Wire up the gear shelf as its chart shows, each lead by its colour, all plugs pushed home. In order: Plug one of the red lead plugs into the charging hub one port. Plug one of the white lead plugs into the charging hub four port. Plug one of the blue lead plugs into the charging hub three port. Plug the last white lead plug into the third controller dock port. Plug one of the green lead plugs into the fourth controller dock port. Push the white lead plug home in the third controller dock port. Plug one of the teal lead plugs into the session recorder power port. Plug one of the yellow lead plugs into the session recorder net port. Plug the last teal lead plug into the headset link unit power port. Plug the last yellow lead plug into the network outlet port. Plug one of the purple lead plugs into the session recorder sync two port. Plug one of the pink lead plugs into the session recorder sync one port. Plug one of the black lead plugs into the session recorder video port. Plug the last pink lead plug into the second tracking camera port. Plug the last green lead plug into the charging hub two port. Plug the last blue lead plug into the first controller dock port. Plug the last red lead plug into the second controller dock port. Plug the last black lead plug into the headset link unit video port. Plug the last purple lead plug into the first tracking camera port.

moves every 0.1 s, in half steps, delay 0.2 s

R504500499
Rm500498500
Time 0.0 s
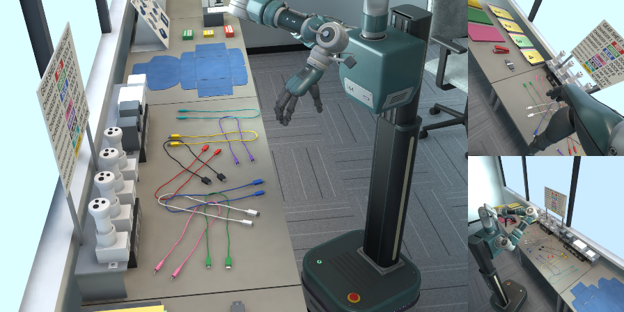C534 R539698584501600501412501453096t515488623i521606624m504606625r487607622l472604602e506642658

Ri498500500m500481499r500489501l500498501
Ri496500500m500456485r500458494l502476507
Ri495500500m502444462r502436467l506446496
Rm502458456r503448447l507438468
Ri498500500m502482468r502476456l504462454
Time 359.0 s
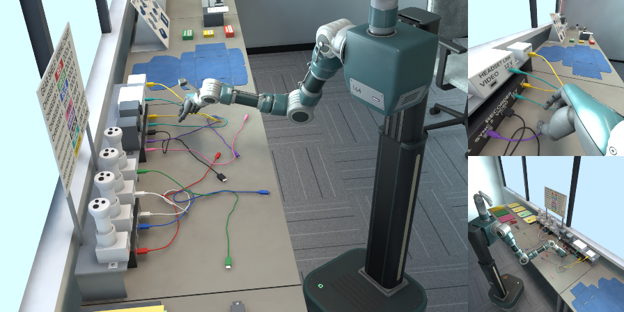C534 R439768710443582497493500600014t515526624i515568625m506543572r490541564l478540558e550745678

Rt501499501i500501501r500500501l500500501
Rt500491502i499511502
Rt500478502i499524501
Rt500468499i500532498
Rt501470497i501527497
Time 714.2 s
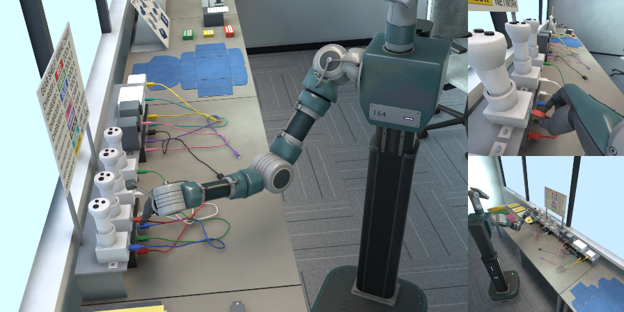C534 R425755550449586508512498599003t515534625i516559626m506545563r490543556l478542551e517730564

R501496502499500496500
hold
R501498502
R500498500
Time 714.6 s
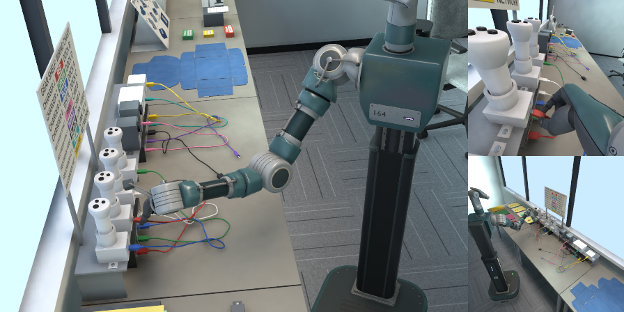C534 R425755550452587507511498599003t515534625i516559626m506545563r490543556l478542551e516729563

R498498501
hold
R498498501t501510497i502489496
Rt501512496i502487495
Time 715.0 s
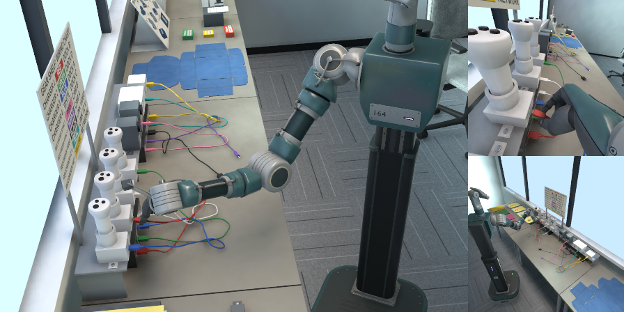C534 R424755550452588507511498599003t515534625i516559626m506545563r490543556l478542551e515728563

Rt502513496i502486495
Rt503515495i503484494
Rt503517494i503482493
Rt503521492i504478491
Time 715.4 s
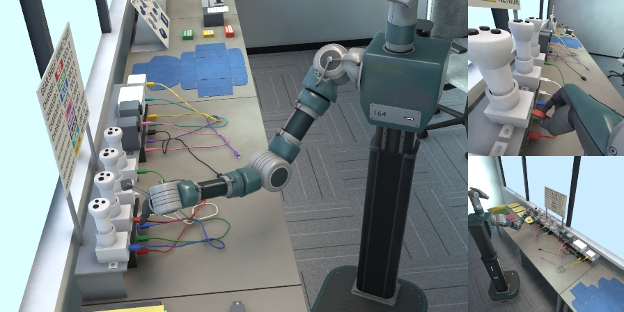C534 R424755550452588507512498599002t514535624i516559626m506545563r490543556l478542551e515728563

Rt504524490i505475488
R501496502502500499500i505474488
R499496503t504524490
R499496503501500497500
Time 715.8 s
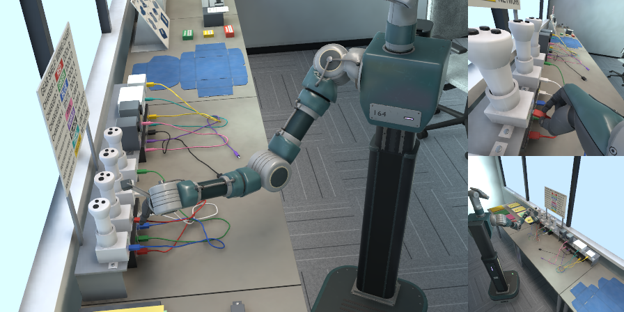C534 R424755550452588507512498599001t514536624i516559625m506545563r490543556l478542551e515728563

R498496501
R498498501499500498500
hold
hold
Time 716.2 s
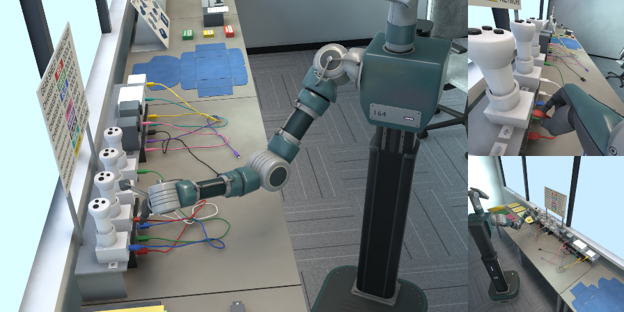C534 R424755550454588508512497599001t513536624i516558625m506545563r490543556l478542551e514727563

R498496501t506526488i506472486
Rt506528487i506470485
Rt506529487
R497498502
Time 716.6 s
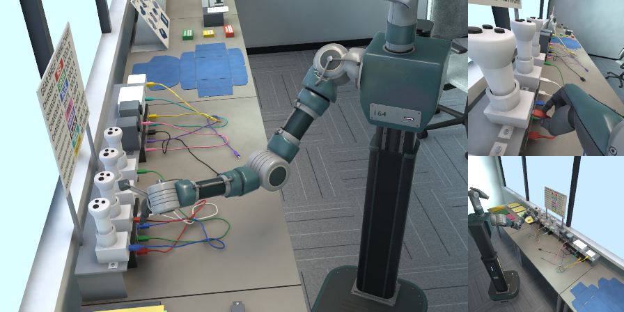C534 R424755550455589508512497599001t513536624i516558625m506545563r490543556l478542551e514727563

hold
hold
R497498499
hold
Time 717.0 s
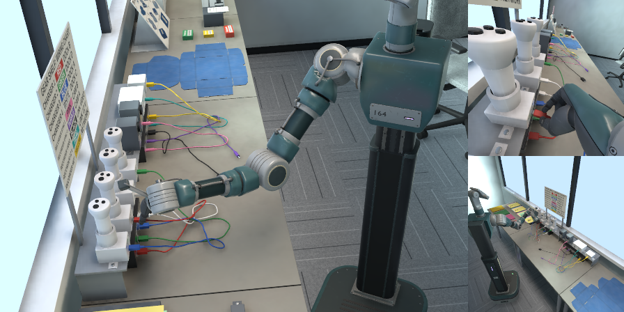C534 R424755551455589508512497599001t513536624i516558625m506545563r490543556l478542551e514727563

hold
hold
Rt508530486i507468483
R497498502501502502500t508531486i507467483
R494498502501504502500
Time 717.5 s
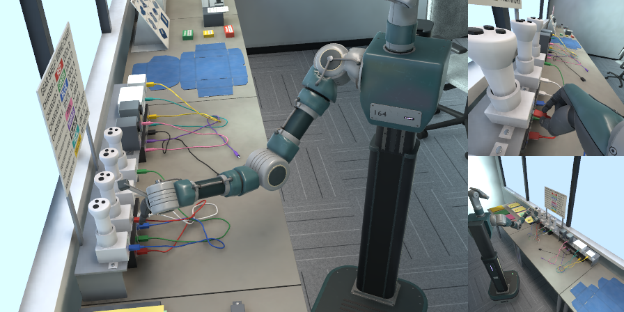C534 R424755550455589508512497599001t513536624i516558625m506545563r490543556l478542551e513726562

R494498502498504501500
R494498502498504501500
R494498502
hold
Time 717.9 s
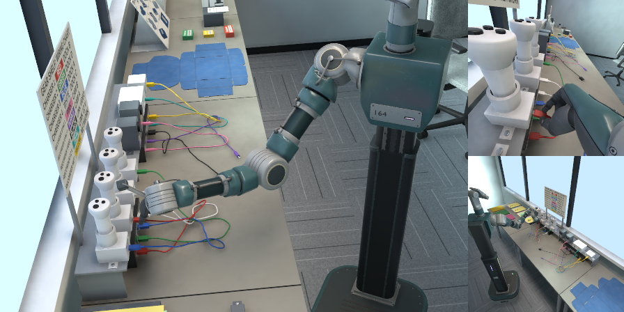C534 R423755550455589509514497599000t513536624i516559626m506545563r490543556l478542551e513725562

R492496503
hold
R494498502
hold
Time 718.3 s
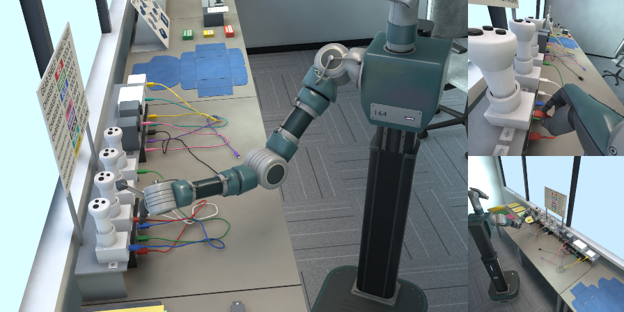C534 R423755551455589510515497599000t512537624i516559626m506545563r490543556l478542551e512725562

hold
Rt511530486i507466482
R496498501
R497498499499500498500
R498496501499500496500
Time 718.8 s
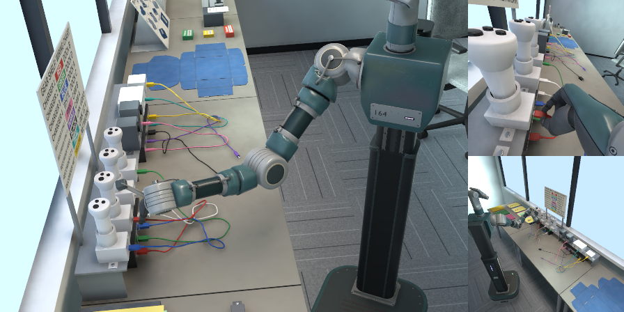C534 R423755551455589510515497599000t511537623i516559626m506545563r490543556l478542551e512725562

R497496502501498494500
R497496502501498494500
R497496502
R497496502
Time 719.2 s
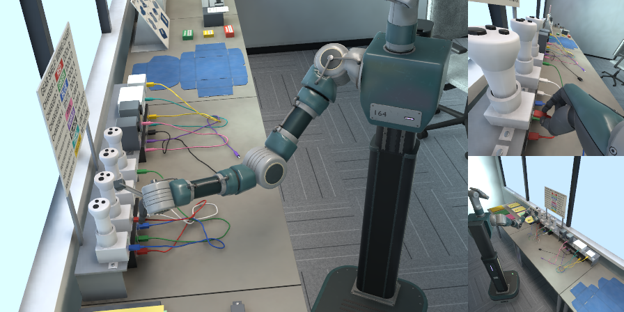C534 R423755551458590510515496599000t512537624i516559626m506545563r490543556l478542551e511724561

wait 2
Rt511532484i508465480
R494498502
R494498502499502503500
R492498503
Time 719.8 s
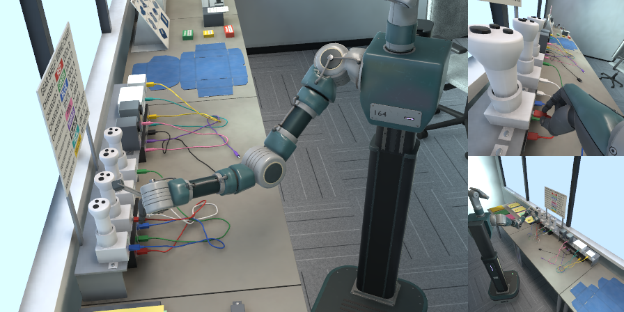C534 R423755551460591510515496599000t513537624i516559626m506545563r490543556l478542551e511723561

R492498503499502503500
R492498503
R491498504
hold
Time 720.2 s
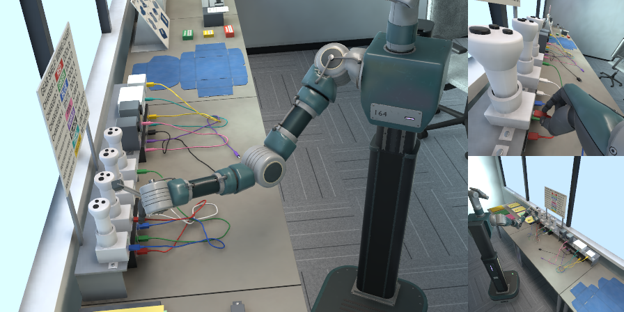C534 R423755550459591510516496599000t513537624i516559626m506545563r490543556l478542551e510722561

hold
hold
R492500503499502503500t513537479i509460475
Rt514538478i510459474
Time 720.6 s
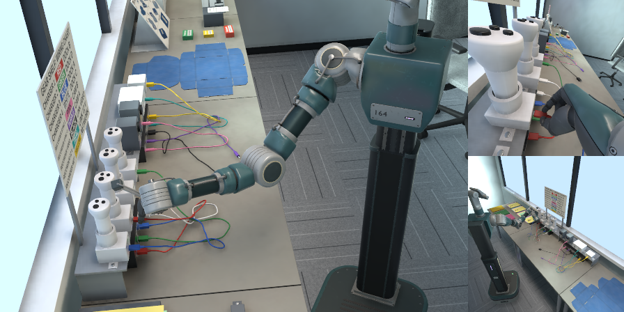C534 R423755551459591510516496599000t512537623i516559626m506545563r490543556l478542551e510722561

R492498503499502503500
R492498506499502503500i510458473
hold
R492500506501502504500t514536479
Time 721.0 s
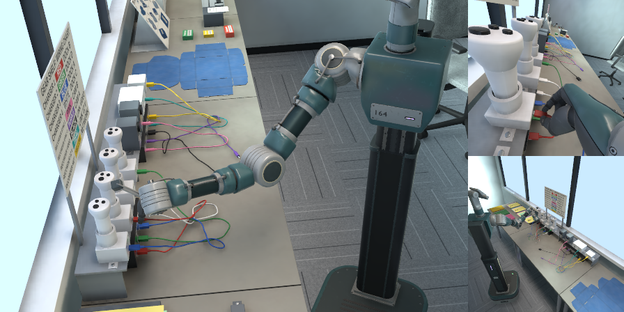C534 R423755550459591511517496598000t512538623i516560626m506545563r490543556l478542551e510721560

hold
hold
hold
R491498504t515538477i512454469
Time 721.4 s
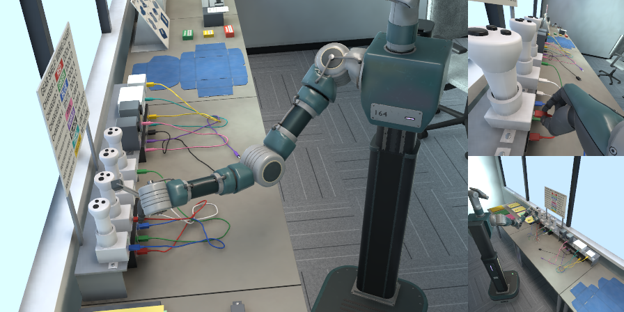C534 R422755551458590511519496598000t512539623i515560626m506545563r490543556l478542551e510721560

R489498505t515539476i512454468
Rt516539476
R489498502i513452467
R489498502t517537478
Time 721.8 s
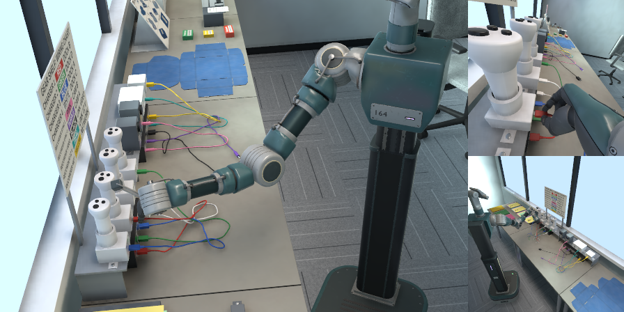C534 R422755551458590512519496598000t511540622i515561626m506545563r490543556l478542551e509721560

hold
Rt517535479
hold
hold
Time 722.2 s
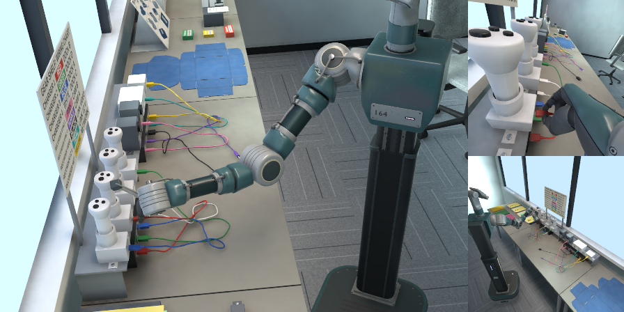C534 R422755551458590512519496598000t510542621i515563626m506545563r490543556l478542551e509721560

Rt519534479i514450466
R491498501
hold
R492498498
hold
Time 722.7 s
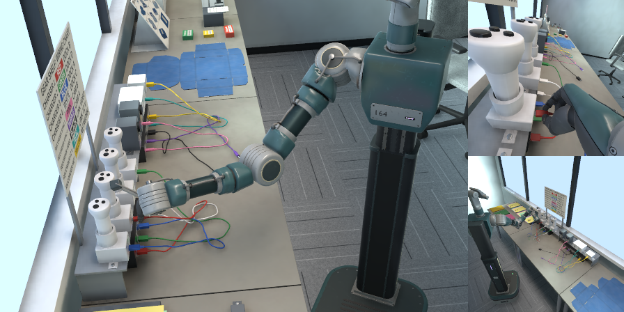C534 R422755551458590512519496598000t510543621i515564626m506545563r490543556l478542551e509721560

hold
hold
hold
R491500501
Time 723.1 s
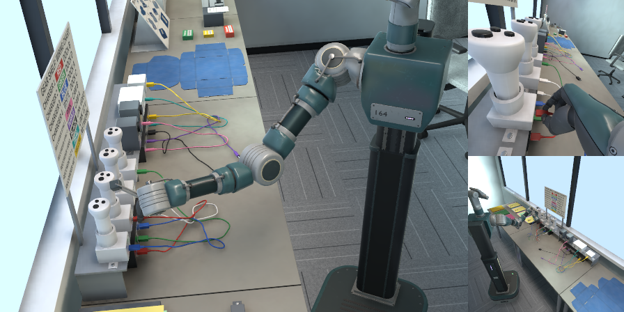C534 R422755550458590512519496598000t512543622i515564625m506545563r490543556l478542551e509720560

hold
R492500498
Rt515533479
hold
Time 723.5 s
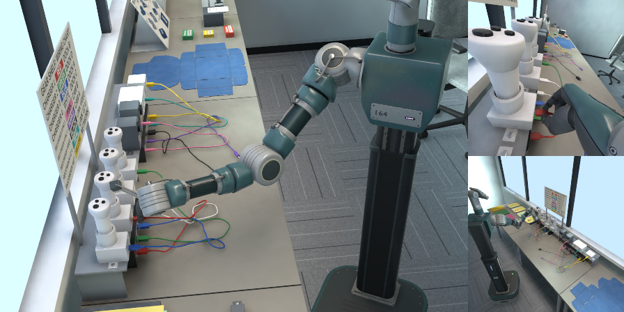C534 R422755550458590512519496598000t513543622i515564625m506545563r490543556l478542551e509720560

hold
R489498502t515532481
hold
R489498502
R488500501
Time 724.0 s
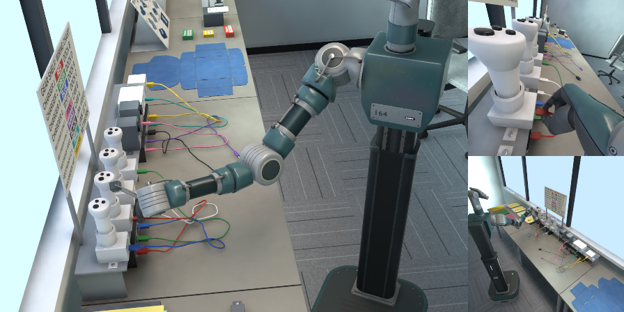C534 R422755550458590512519496598000t513543621i515565625m506545563r490543556l478542551e509720559

hold
R488498501t508536476i511450469
hold
R489498502
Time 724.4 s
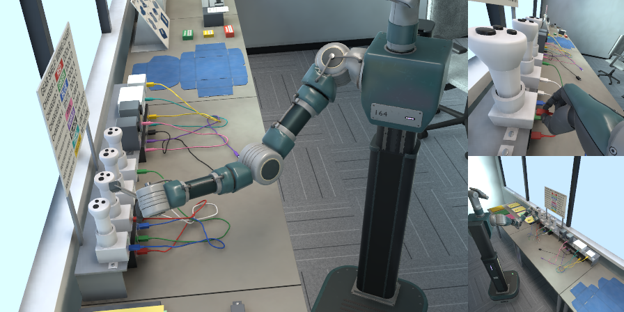C534 R421755550458590512519496598000t513543621i515565626m506545563r490543556l478542551e508719559

R494498502498500501500t512533479i512448468
Rt514530481
hold
Rt515527484i511449472
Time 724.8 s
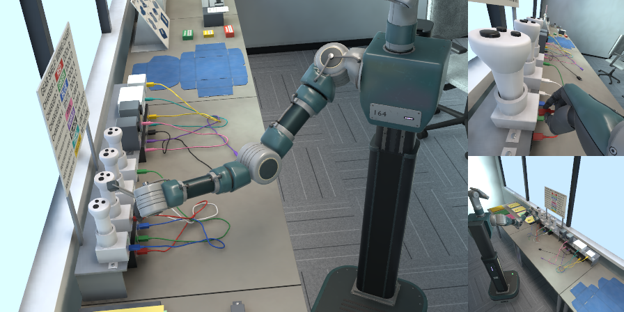C534 R420755550458590512520496598000t507548619i515567626m506545563r490543556l478542551e508719559

Rt514523487i509453476
R499500498t514520490i508456479
Rt514518491i508457481
Rt514517492i508459482
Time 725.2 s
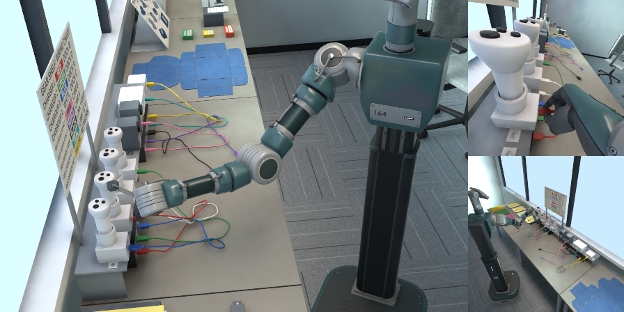C534 R420755550458590512520496598000t508547619i515567626m506545563r490543556l478542551e508718559

R497502499i507461483
Rt514518492i507463484
Rt514520491
Ri507466485
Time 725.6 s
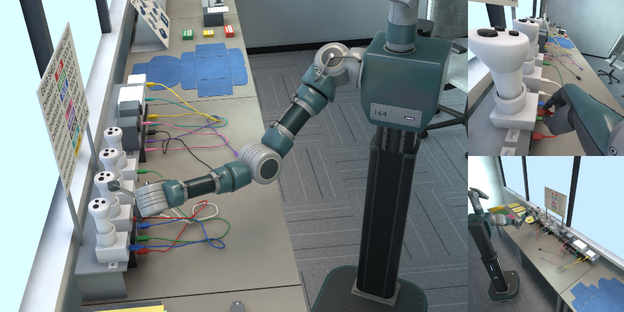C534 R421755550458590512520496598000t509543621i515564626m506545562r490543556l478542551e508719559

Rt513521490
hold
Ri506468486
R497498502499496503500t512520491
R497498502499494503500i506468487
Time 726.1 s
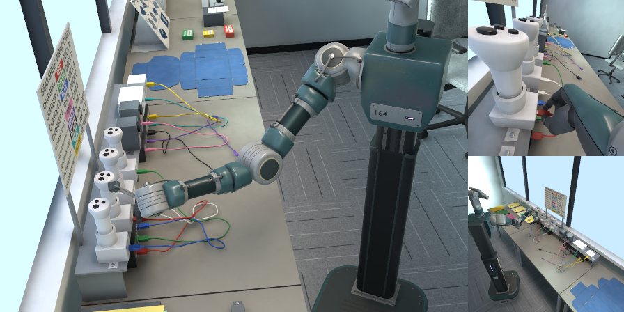C534 R421755550458590512520496598000t511542622i515564626m506545562r490543556l478542551e508719559

R499500503498492501500i506469487
R499500503498492501500t512520491
R499500503499492503500
R499500503501494502500
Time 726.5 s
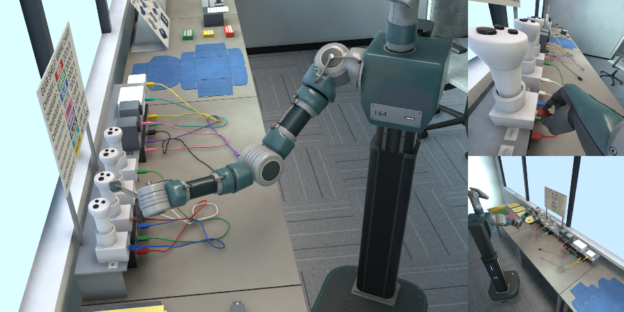C534 R421755550458590510516496599000t512541622i515563626m506545562r490543556l478542551e509721560

R499498503
Ri506471488
hold
hold
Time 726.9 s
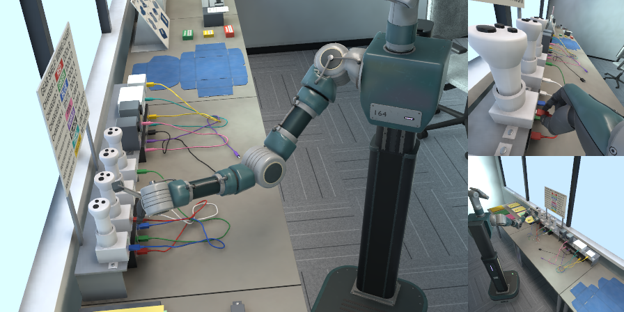C534 R421756550457590509513496599000t513540623i515562626m506545562r490543556l478542551e511723561

R499498503498498501500t510517493i504476491
Rt510514495i503479493
R501500504500498500500t510512496i503482494
R501500504500496500500t509511496i503484495
Rt507511496i502486495
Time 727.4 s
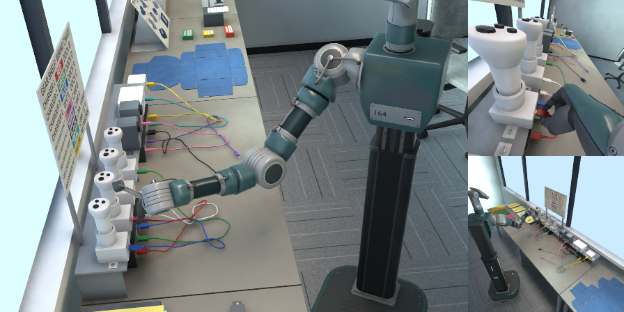C534 R422756550457590508512497599000t514539623i515562626m506545562r490543556l478542551e511724562

Rt505510497i502487496
Rt504510497
R501498502t504509497i501488497
hold
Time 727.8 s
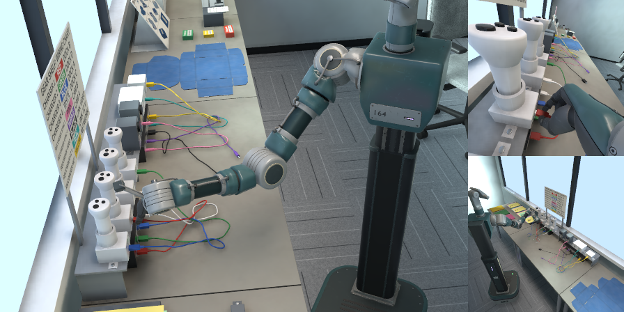C534 R422756550457590507510496599001t516537624i515561626m506545562r490543556l478542551e512725562

Ri501489497
Rt503507498i501492498
R501498502497500502500t501503499i500497499
R502498503494500502500t500499500i500501500
Rt500499500i500501500
R503498501497500499500t501498500i500502500
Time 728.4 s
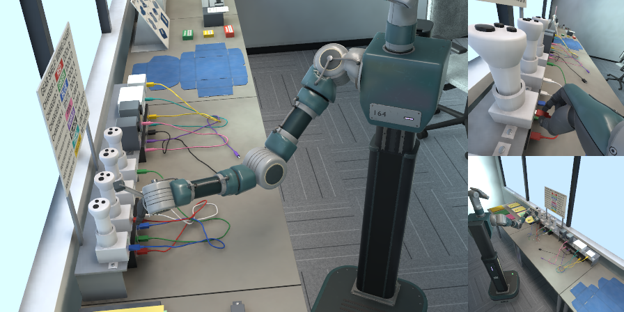C534 R422756551457590507510497599002t516536624i515561626m506545562r490543556l478542551e512725562

Rt501498500i500502500
Rt500494500i499505499m500500502r500499501l500499501
Rt500493500i500505499r500499502
Rm500499507r500498506l501498505
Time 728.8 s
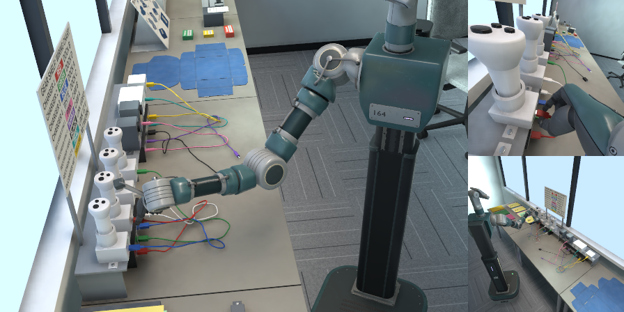C534 R421756551457590505510500600005t516534624i515564627m506545563r490543556l478542551e512725563

R507492503t499496500i500501500m500499504r500499504l501499504
R509484503m500499507r500498507l501498504
R515476504m500500505r500499505l500499504
R520472508500498500500m500500505l500500504
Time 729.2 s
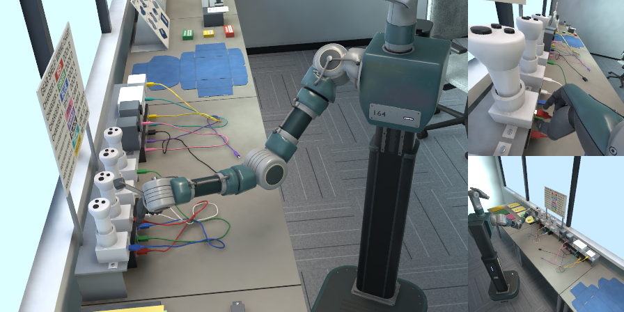C534 R422755551457590504510500600014t516527624i515569626m507544568r490541560l478540555e512726563

R534472523501490504500r500500502e533534509
R548476543501484509500e563556518
R556484566501480512500e571568542
R551490577501480512500
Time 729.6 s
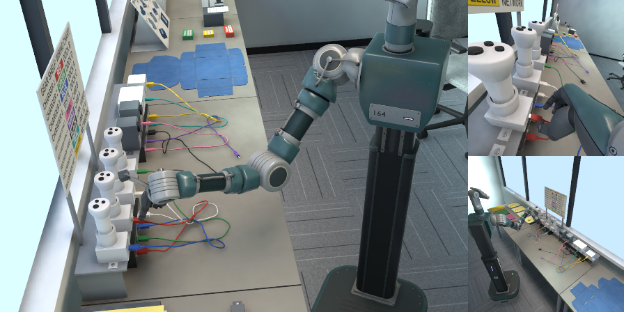C534 R426750553456590503507500600015t515526624i515568626m507543573r490540565l478539559e516730564

R532494551502488506500
R512498518501496502500
R502500499
hold
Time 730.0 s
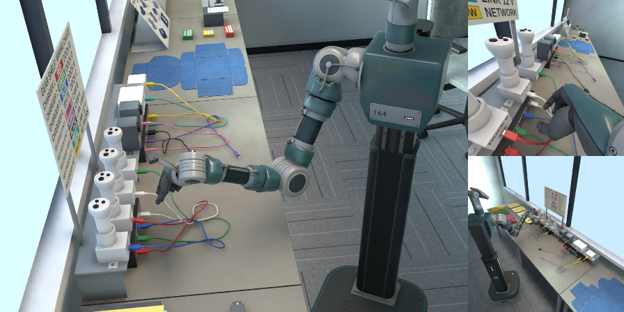C534 R435747566450586497494500600015t515526624i515568626m507544574r490540566l478539559e529742574

hold
hold
Rt500499501i500501500
Rt500491502i499511502
Rt500478502i499524501
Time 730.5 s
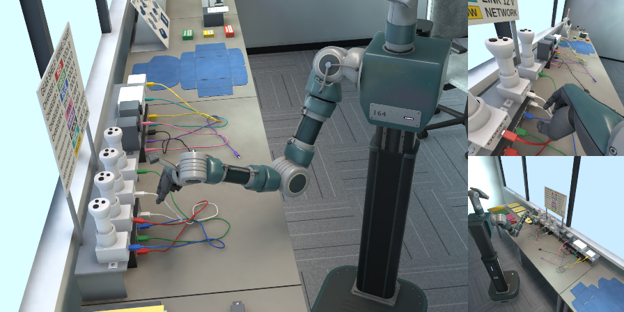C534 R435748565450587497493500600015t515526624i515568626m507544574r490540566l478539559e529742574

Rt500468499i500532498
Rt500470497i501526496
hold
hold
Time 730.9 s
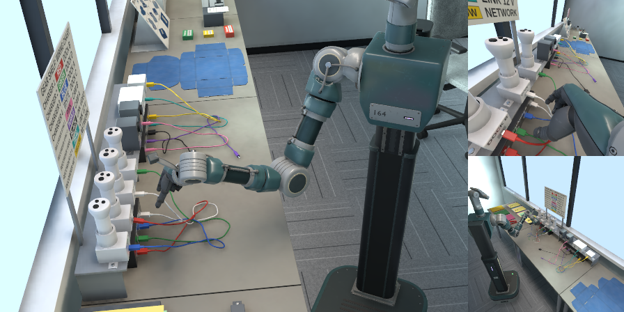C534 R435748565450587497493499600046t515506626i514591627m507544574r490540566l478539559e529742574

hold
hold
R502500499t501510502i500489502
R501500494t501515501i500483499
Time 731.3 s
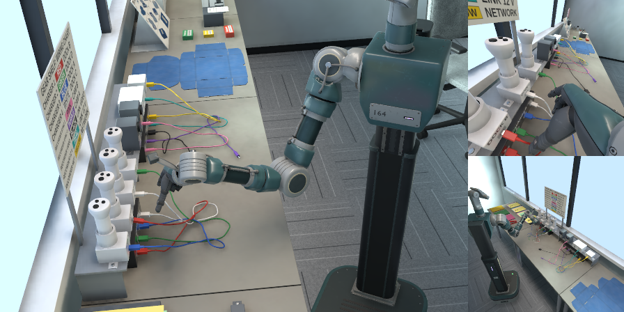C534 R435748565450587497494500600072t515488623i515605624m507544574r490540566l478539559e529742574

R499500491499500498500t500515499i500484496
R498500489501500497500t500511495i500488489
R497502488501500497500t500510489i501489484
R497504485501500497500t500511484i501489487
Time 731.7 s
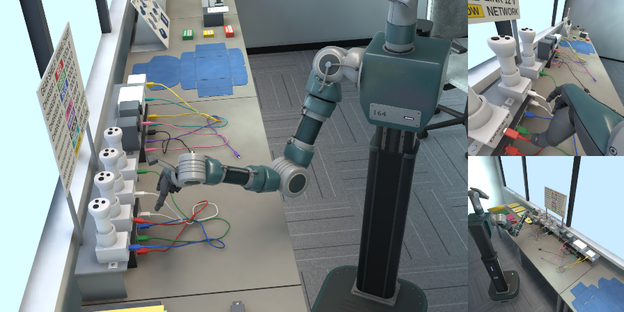C534 R435748564451587497494500600047t515503624i515587622m507544574r490540566l478539559e529742573

R496506483t500510487i501490493
R493510483501500497500t501511492i501490499
R491512482499500496500t501510497i501490500
R488514482499500496500t502511499i501495500
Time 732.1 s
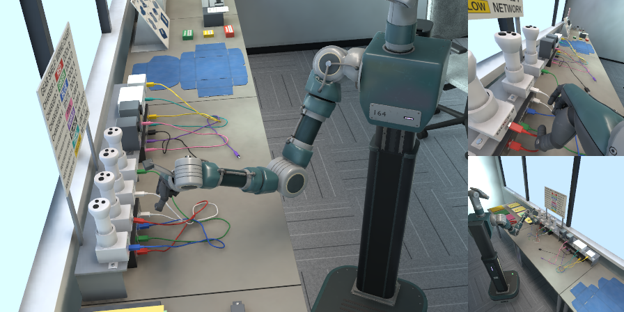C534 R433750561452588498494499600027t516516608i517573607m507544574r490540566l478539559e527740571

R488516482t500504500i500499500
R489516483499500498500t500498499i501498499m500500499r500500499l501500499
R488516486501500497500t499496500i500498500m500500501r500500501l501500500
R489514488501500497500t500502500r500500501
